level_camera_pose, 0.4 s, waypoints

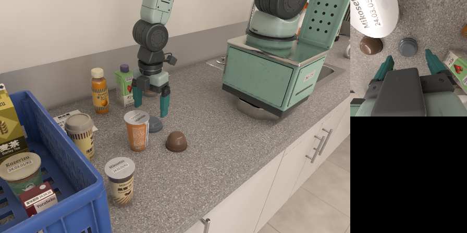R -55 420 673, 0 100 0, -85 0 52, 88. Camera 492, 3 56 83, 100 -5 0
R486605418500600500415500552088

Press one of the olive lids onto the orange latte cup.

R486608418500600500414500551088
